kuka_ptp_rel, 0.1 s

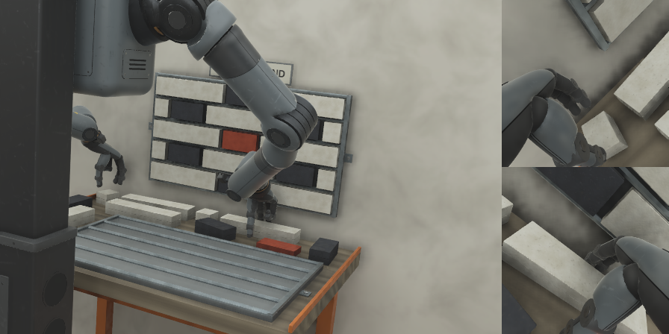R joints 24 46 -65 82 1 -37 80, 578 -226 17, 6 0 -100, 100 -2 6, 88, tips 17 -5 124, 28 99 125, 6 99 125, -13 40 67. L joints 19 48 -44 86 33 -36 28, 594 284 59, 0 0 -100, -97 23 0, 57, tips 17 -10 124, 27 -83 125, 6 -84 125, -13 -40 67. Torso joints 825. Base. Camera -890 -742 489, 92 35 -19, 37 -92 10

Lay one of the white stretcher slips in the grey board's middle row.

R: PTP_REL {A1 0.31, A2 0.05, A3 -0.32, A4 -0.03, A5 1.44, A6 -0.16, A7 -0.85}
R: GRIP(87.9)
L: PTP_REL {A1 -0.04, A2 0.02, A3 0.03, A4 0.09, A5 -0.08, A6 -0.04, A7 0.06}
L: GRIP(57.3)
